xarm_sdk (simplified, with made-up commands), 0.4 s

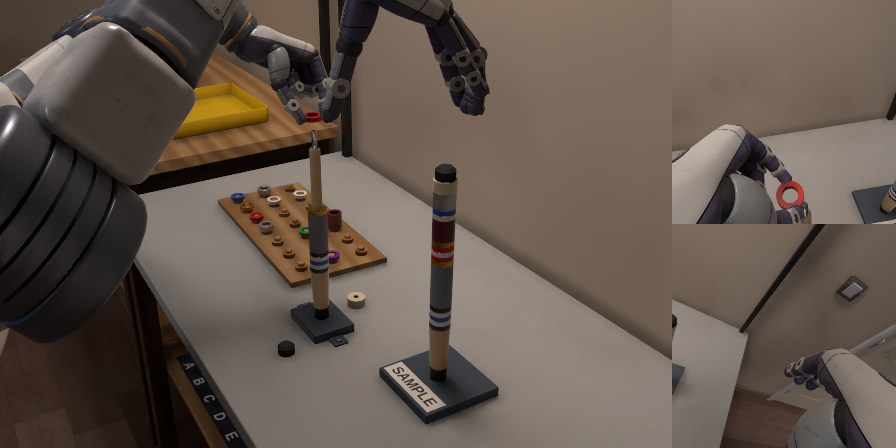R 556 -189 1226, 0 0 -100, 100 0 0, 96, tips 15 -12 123, 21 106 124, 4 106 125, -13 107 122, -28 104 102. L 543 227 1089, 23 -44 -87, -89 -46 0, 12, tips 15 -28 124, 16 -65 126, 7 -45 63, -10 -43 56, -22 -41 51. Base. Camera 386 -806 1424, 16 88 -44, 98 -19 -3
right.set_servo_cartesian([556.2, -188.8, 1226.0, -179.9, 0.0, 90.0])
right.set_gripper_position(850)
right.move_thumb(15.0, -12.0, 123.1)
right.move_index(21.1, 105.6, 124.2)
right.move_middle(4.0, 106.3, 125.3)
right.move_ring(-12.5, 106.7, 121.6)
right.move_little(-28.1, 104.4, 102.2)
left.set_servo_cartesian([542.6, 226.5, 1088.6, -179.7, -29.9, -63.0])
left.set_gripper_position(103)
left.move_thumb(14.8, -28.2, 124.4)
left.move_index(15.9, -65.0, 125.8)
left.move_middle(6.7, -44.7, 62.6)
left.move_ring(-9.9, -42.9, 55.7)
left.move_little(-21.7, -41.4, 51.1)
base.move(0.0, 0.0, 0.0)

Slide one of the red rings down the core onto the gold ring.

right.set_servo_cartesian([556.0, -188.1, 1226.2, -179.9, -0.1, 90.0])
left.set_servo_cartesian([542.3, 212.9, 1079.7, -179.9, -30.0, -63.0])
left.set_gripper_position(0)
left.move_thumb(16.8, -43.6, 120.5)
left.move_index(18.0, -48.2, 120.7)
left.move_middle(6.7, -44.8, 62.5)
left.move_ring(-10.0, -43.1, 55.5)
left.move_little(-21.1, -40.8, 51.2)
base.move(0.0, 0.1, 0.0)
